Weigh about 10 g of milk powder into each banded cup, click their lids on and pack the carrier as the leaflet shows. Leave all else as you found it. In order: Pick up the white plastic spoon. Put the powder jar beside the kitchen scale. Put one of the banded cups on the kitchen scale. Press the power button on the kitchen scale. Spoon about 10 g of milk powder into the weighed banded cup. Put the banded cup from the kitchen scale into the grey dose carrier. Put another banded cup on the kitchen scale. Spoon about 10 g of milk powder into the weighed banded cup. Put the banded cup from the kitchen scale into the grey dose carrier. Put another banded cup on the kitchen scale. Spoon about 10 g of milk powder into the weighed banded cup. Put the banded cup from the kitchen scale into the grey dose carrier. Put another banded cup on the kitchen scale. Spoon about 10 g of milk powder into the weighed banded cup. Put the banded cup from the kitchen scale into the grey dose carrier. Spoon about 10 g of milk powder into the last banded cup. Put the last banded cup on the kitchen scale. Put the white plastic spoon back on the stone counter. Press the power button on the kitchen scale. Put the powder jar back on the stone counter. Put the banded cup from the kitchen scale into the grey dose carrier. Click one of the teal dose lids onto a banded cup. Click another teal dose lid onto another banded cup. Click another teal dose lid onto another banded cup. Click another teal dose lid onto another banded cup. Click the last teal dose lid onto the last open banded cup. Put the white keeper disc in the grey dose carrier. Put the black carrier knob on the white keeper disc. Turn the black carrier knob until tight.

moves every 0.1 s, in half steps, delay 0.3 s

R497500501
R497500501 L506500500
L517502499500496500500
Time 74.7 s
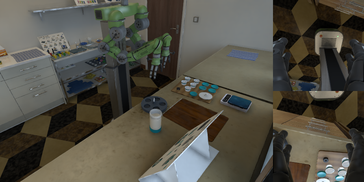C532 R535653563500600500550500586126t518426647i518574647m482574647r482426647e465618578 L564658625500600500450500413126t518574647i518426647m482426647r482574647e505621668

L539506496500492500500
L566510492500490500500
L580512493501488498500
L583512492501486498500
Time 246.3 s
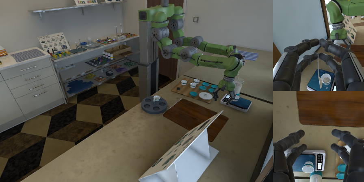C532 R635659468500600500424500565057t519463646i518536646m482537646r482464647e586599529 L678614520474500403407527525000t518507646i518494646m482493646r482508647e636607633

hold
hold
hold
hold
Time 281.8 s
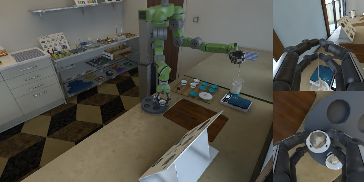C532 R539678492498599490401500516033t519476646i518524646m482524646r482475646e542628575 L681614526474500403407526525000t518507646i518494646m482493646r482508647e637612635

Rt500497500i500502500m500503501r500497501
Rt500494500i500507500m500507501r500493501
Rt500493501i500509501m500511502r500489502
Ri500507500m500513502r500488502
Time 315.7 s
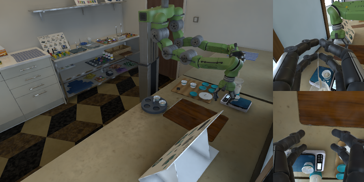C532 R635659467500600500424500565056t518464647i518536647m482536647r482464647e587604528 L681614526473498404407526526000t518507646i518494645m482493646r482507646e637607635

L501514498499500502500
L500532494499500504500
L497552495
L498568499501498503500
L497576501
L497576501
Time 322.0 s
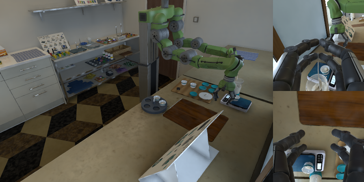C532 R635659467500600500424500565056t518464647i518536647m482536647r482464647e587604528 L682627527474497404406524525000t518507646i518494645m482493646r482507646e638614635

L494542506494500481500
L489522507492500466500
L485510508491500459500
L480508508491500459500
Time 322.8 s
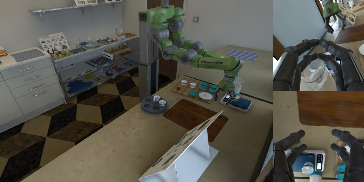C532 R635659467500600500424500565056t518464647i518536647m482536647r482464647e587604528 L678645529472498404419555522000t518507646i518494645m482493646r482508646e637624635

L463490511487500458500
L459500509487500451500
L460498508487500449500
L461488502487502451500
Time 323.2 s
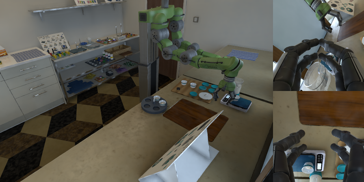C532 R635659467500600500424500565056t518464647i518536647m482536647r482464647e587604528 L671642530472498404439577516000t518507646i518494645m482493646r482508646e629628639

L459478484489502463500
L453478463492500478500
L450490441
L449508426501500503500
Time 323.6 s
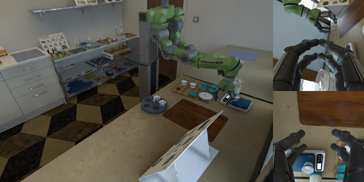C532 R635659468500600500424500565056t518464647i518536647m482536647r482464647e587604528 L663641530472499404471595508000t518507646i518494645m482493646r482508646e623631642

L453534425503500505500
L461556434503500505500
L466568442502500507500
L473562453501498509500
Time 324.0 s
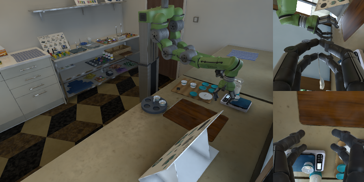C532 R635659467500600500424500565056t518464647i518536647m482536647r482464647e587604528 L652641516471499404475597506000t518507646i518494645m482493646r482508646e622630634

L489530471504498518500
L504494489508500528500
L511472497510500533500
L515466499509500535500
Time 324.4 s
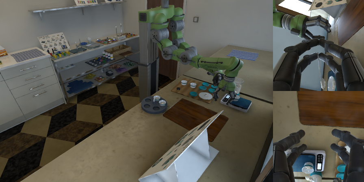C532 R635659467500600500424500565056t518464647i518536647m482536647r482464647e587604528 L646654504471499404470595508000t518507646i518494645m482493646r482508646e623630625

L517466499509500535500
L520468498509500535500
L520472498509500530500
L517480499506500525500
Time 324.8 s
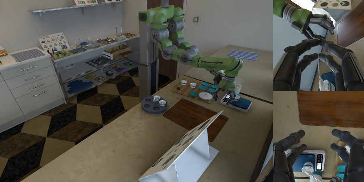C532 R635659468500600500424500565056t518464647i518536647m482536647r482464647e587604528 L648649502471498404447584514000t518507646i518494645m482493646r482508646e625625623

L508486501
L501494503501500504500
hold
hold
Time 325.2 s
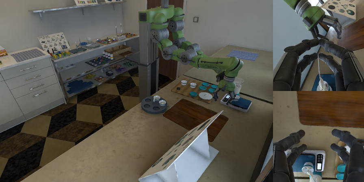C532 R635659467500600500424500565056t518464647i518536647m482536647r482464647e587604528 L652644501472498404431570519000t518507646i518494645m482493646r482507646e627622622

hold
hold
hold
hold
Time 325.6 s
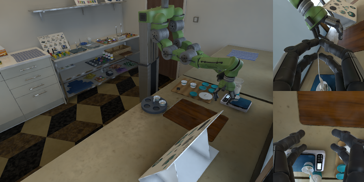C532 R635659467500600500424500565056t518464647i518536647m482536647r482464647e587604528 L652644501472498404431569519000t518507646i518494645m482493646r482507646e627621622

hold
hold
hold
hold
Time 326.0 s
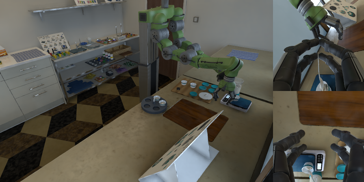C532 R635659467500600500424500565056t518464647i518536647m482536647r482464647e587604528 L652644501472498404431570519000t518507646i518494645m482493646r482507646e627621622

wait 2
L491506508497500489500e494514504
L482514509495500477500
L478520509491500470500
R501496504 L476524509491500465500
R509498511498492499500 L478532509491500465500
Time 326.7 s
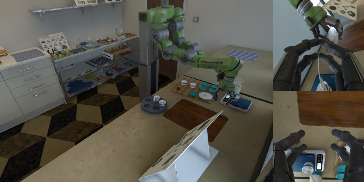C532 R635659467500600500424500565056t518464647i518536647m482536647r482464647e587605528 L651645501472498404435574518000t518507646i518494645m482493646r482508646e626624623

R523498520496482499500 L480530508489500465500
R545500536494468500500 L484534509491500463500
R564500549494454500500 L489528513492500466500
R574500556494446500500 L504494531493500477500e494520523
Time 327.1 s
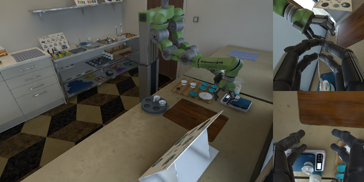C532 R636659468500600499421501561056t518464647i518536647m482536647r482464647e588605529 L647651502471499404456589512000t518507646i518494645m482493646r482507646e623629624

R580500558494444500500 L520460549496500488500e493514540
R579500560491444501500 L530436563497500495500
R577500559491444501500 L535428571499500497500
R576502557491444501500 L544438576
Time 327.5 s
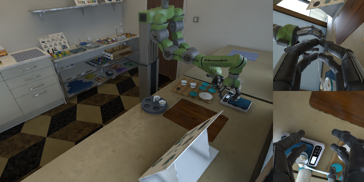C532 R653660479501600495403502525056t518464647i518536647m482536647r482464647e596604536 L647652508472500404476597507000t518507646i518494645m482493646r482508646e621634630

R571498551491448501500 L551452576
R552500539494462500500 L549466569501502509500
R532500523496476499500 L542472556504502520500
R513498513 L532460530509500537500
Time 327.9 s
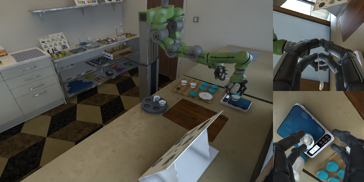C532 R668660490502599490401501488056t518464647i518536647m482536647r482464647e605600542 L655640522472500404478597506000t518507646i518494645m482493646r482507646e621633640

L521446507513500549500
L520438496513500555500
R494498500500500500500 L528442492513500557500
L534448492513500555500
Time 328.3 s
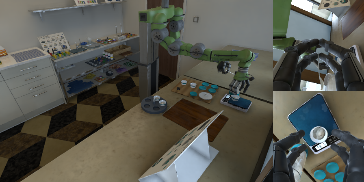C532 R675660494503599488404500473056t518464647i518536647m482536647r482464647e607598544 L664632531472499404459590511000t518507646i518494645m482493646r482507646e624629643

L539454492513500555500
L543460491515500556500
L543466491514500553500
R497498503 L537476491511498544500
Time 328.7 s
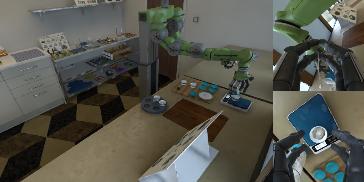C532 R675660494503599488404500473056t518464647i518536647m482536647r482464647e607598543 L671620529472498404426564520000t518507646i518494645m482493646r482507646e630621639

L527484494508498532500e526480485
L515492499504500518500e516492491
Le508498494
hold
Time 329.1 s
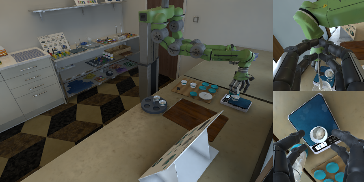C532 R675660494503599488404500473056t518464647i518536647m482536647r482464647e607599543 L680614526473497404408531525000t518507646i518494645m482493646r482507646e636615635

hold
hold
hold
R495498503 L497498501
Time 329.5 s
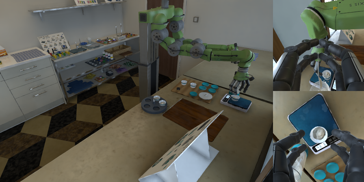C532 R675660494503599488404500473056t518464647i518536647m482536647r482464647e607599543 L681614526473497404407526525000t518507646i518494645m482493646r482507646e637615635

hold
L497498501
hold
R495498503
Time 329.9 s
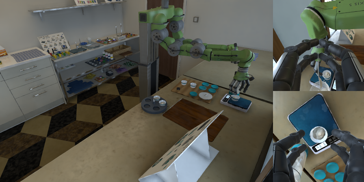C532 R675660494503599488404500473056t518464647i518536647m482536647r482464647e607599544 L681614526473497404407526525000t518507646i518494645m482493646r482507646e637615635

hold
R497506503500498500500e500492500 Le503486497
R497520503500494500500
R494534504500490500500
R494548506500490500500
R496546505501492498500
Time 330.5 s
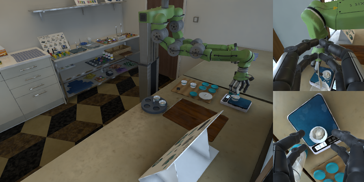C532 R675661494503599488404500472056t518464647i518536647m482536647r482464647e607599543 L681613526473497404407526525000t518507646i518494645m482493646r482507646e637613635

R497536503
R497522503
hold
R495500503
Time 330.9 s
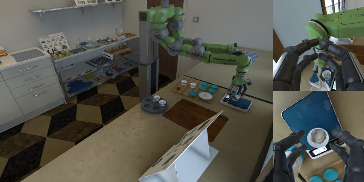C532 R675671494504599489406500466056t518464647i518536647m482536647r482464647e607603543 L681614526473497404407526525000t518507646i518494645m482493646r482507646e637613635

hold
Rt500506500i500494500m500494500r500506500
Rt500512500i500489500m500489500r500511500
Rt500512500i500488500m500488500r500512500
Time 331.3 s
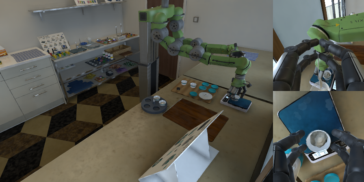C532 R675673494504599489406500466056t518464647i518536647m482536647r482464647e607604543 L681614526473497404407526525000t518507646i518494645m482493646r482507646e637613635

Rt500503499i500497499m500497499r500503499
Rt500506498i500491498m500491498r500509498
Rt500507498i500489497m500489497r500511497
R497492503
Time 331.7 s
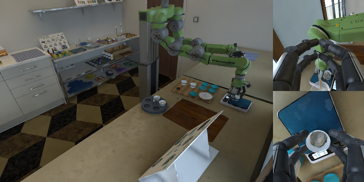C532 R675673494504599489406500466035t518475647i518526647m482527647r482474647e607604543 L681614526473497404407526525000t518507646i518494645m482493646r482507646e637613635

R497482503i500492498
R496470505
R494458504
R497454503r500508498
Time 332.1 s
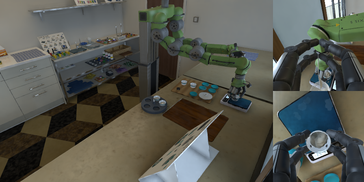C532 R675672494505599489406500466031t518477646i518523646m482524646r482476646e607603543 L681614526473497404407526525000t518507646i518494645m482493646r482507646e637613635

R495464503
R495478503
hold
hold
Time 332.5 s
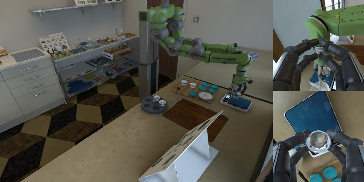C532 R675664494505599489406501466031t518477646i518523646m482524646r482476646e606601544 L681614526473497404407526525000t518507646i518494645m482493646r482507646e637613635

R497498503
hold
hold
hold
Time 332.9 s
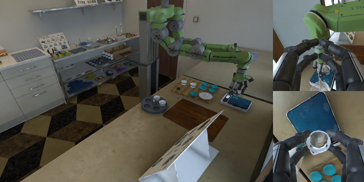C532 R674663494505599489406500466031t518477646i518523646m482524646r482476646e606600544 L681614526473497404407526525000t518507646i518494645m482493646r482507646e637613635

hold
hold
hold
R489498503500512500500
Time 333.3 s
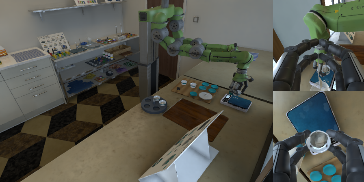C532 R674663494505599489406500466031t518477646i518523646m482524646r482476646e606600544 L681614526473497404407526525000t518507646i518494645m482493646r482507646e637613635

R478498501503526499500
R464500501503546497500
R454500499506560496500
R441500499508568496500
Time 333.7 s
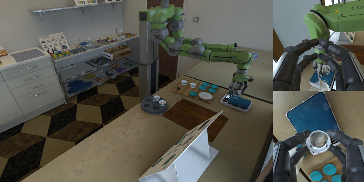C532 R673663494504599489404501472031t518477646i518523646m482524646r482476646e605602544 L681614526473497404407526525000t518507646i518494645m482493646r482507646e637613635

R432500496507570498500
R417500496507568498500
R403500493506564500500
R395500492504554501500
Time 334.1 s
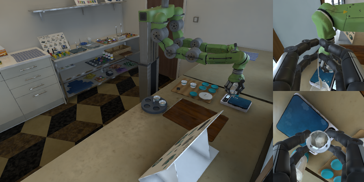C532 R663663493503600491402504517031t518477646i518523646m482524646r482476646e597610545 L681614526473497404407526525000t518507646i518494645m482493646r482507646e637613635

R391498491504544501500
R392498489504538501500
R392498489503534503500
R392498489503530503500
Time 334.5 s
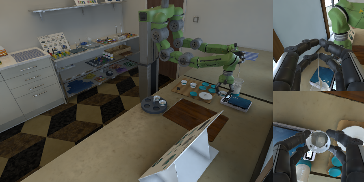C532 R642663492502600494418505558031t518477646i518523646m482524646r482476646e583619547 L681614526473497404407526525000t518507646i518494645m482493646r482507646e637613635

R394498490503530503500
R392498489503532503500
R392498489503532503500
R392498489503530503500
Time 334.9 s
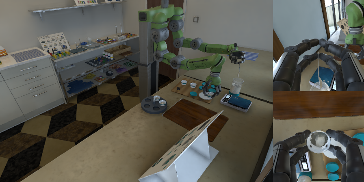C532 R619663489501600495436504576031t518477646i518523646m482524646r482476646e570623550 L681614526473497404407526525000t518507646i518494645m482493646r482507646e637613635

R392498489503530503500e456490513 Le503502499
R392498489501530503500
R392498489501530503500
R392498489503532503500
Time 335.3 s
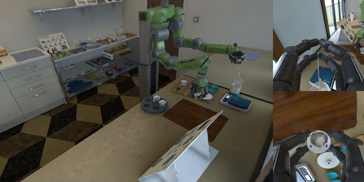C532 R596663487499600497455502590031t518477646i518523646m482524646r482476646e559623554 L681614526473497404407526525000t518507646i518494645m482493646r482507646e637613635

R392496489504532501500
R392498489502530501500
R392498489501530503500
R392496489501532503500
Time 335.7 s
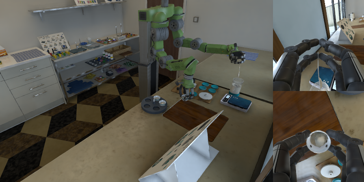C532 R572662485498600499478500598031t518477646i518523646m482524646r482476646e550623556 L681614526473497404407526525000t518507646i518494645m482493646r482507646e637613635

R393496492501532503500
R392498494501534503500
R394500496503538503500
R398502502503550505500
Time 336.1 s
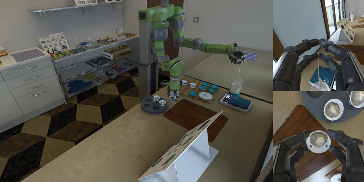C532 R549662482499600501502499600031t518477646i518523646m482524646r482476646e543622555 L681614526473497404407526525000t518507646i518494645m482493646r482507646e637613635

R404506508503562505500
R419508515502566507500
R434510520502568507500
R450512523502570507500
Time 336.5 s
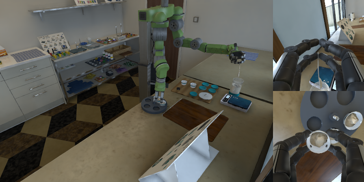C532 R526663482497600504535497594031t518477646i518523646m482524646r482476646e537622552 L681614526473497404407526525000t518507646i518494645m482493646r482507646e637613635

R460512525502566507500
R470508522500550506500
R480506515501534504500
R491502508501518503500
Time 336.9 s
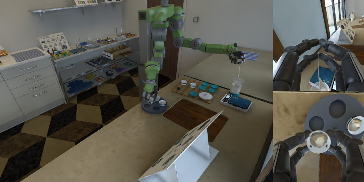C532 R513665486496600507577498564031t518477646i518523646m482524646r482476646e533625553 L681614526473497404407526525000t518507646i518494645m482493646r482507646e637613635

hold
hold
hold
hold
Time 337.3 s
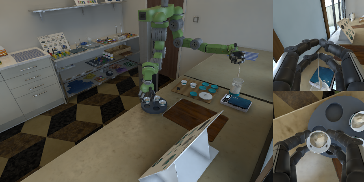C532 R509667488495600509589500545031t518477646i518523646m482524646r482476646e532627554 L681614526473497404407526525000t518507646i518494645m482493646r482507646e637613635

R501498504
R503498505
hold
hold
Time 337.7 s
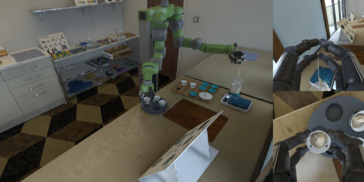C532 R509667488495599509589500545031t518477646i518523646m482524646r482476646e533627554 L681614526473497404407526525000t518507646i518494645m482493646r482507646e637613635

hold
R499510502e501498498 Le500490500
R499522502
R499532504
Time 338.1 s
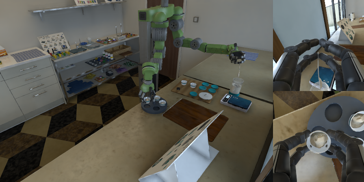C532 R510667488495599509589500545031t518477646i518523646m482524646r482476646e533627554 L681614526473497404407526525000t518507646i518494645m482493646r482507646e637613635

R501534504
R501530503e501514504
R499526502e500506506
R499522504e501508504
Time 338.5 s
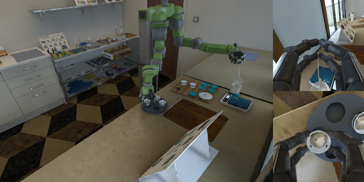C532 R510674488495599509589500545031t518477646i518523646m482524646r482476646e533630555 L681614526473497404407526525000t518507646i518494645m482493646r482507646e637612635

R499518504t500504499i500494499m500494499r500506499e501512503 Le501500498
R499510502t500501500i500498500m500498500r500502500
Rt500499500i500501500m500501500r500499500
Rt500499500i500501500m500502500r500498500
